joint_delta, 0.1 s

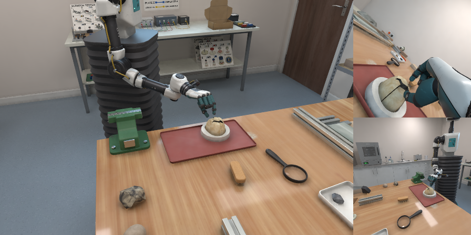R joints -1 4 76 -85 -34 89, 509 -331 98, 47 -45 -76, 69 -35 63, 14, tips 15 26 125, 15 68 126, 6 43 74, -10 40 66, -21 39 60. Torso joints 430. Base. Camera 587 -1258 660, -21 82 -54, 97 23 -2

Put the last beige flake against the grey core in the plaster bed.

R498498521526497467505t500495500i500505500m500500500r500500500l500500500 B500500500
